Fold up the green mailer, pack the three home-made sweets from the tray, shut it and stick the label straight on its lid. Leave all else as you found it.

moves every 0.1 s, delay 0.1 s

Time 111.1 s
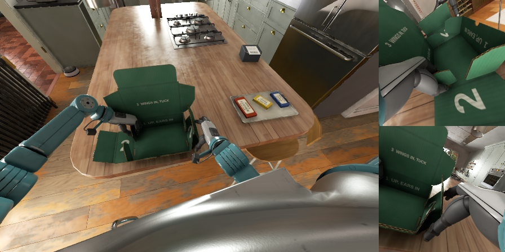C554 R504619327465587534511468594096t515487623i522607623m504607625e568608241 L435632336507599485409501458000t514460624i520448625m504447623e398574268 E482555

R487499519497498500500e500505537
R488500519497495500500t505500501e502503534
R488501518497493500500t509499501i500501500e502501528
R488501516498493501500t513499501e501500523
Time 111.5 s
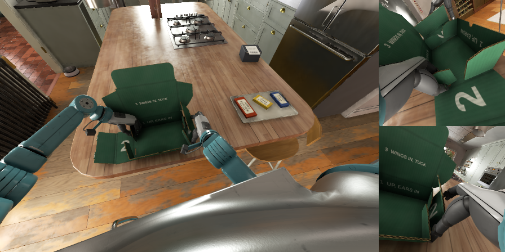C554 R500617334466588532509470595096t505489622i522602625m504607625e568609254 L434632336508599486410502457000t514460624i520448625m504447623e397574267 E482555

R490502511498495501500t516498501i500504499
R492503505t518498501i501505498
Rt519497501i501506498
Rt520498501i501506498
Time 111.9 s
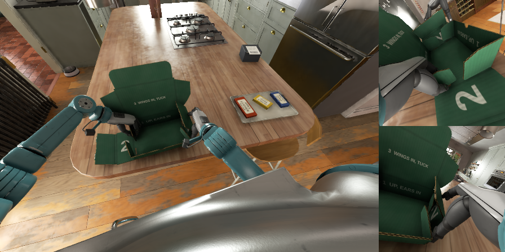C554 R499617336464589529503470595096t504489622i521602626m504607625e570609258 L434632336509599486410502457000t514460624i520448625m504447623e397574267 E482555

Rt522498501i502508497
Rt524499500
Rt523501501i502505498
Rt523502501i501505498
